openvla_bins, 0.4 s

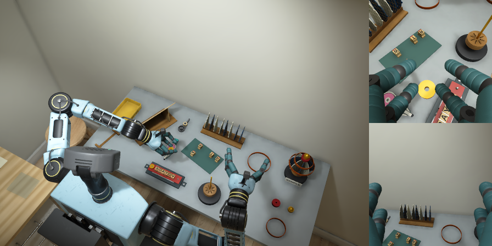R 212 127 1035, 29 -71 64, 95 27 -13, 112, tips 19 -66 131, 19 66 131, -19 66 131, -19 -66 131. L -58 113 1378, 75 38 54, 2 80 -60, 33, tips 19 24 131, 19 -25 131, -19 -24 136, -19 14 135. Base. Camera 1366, -1 -60 -80

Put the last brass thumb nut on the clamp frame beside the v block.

129 128 128 128 128 128 255 128 128 128 128 128 128 128 128 128 128 128 128 148 202 152 128 138 141 75 128 128 128 128 128 128 128 128 128 128 128 128 128 128 128
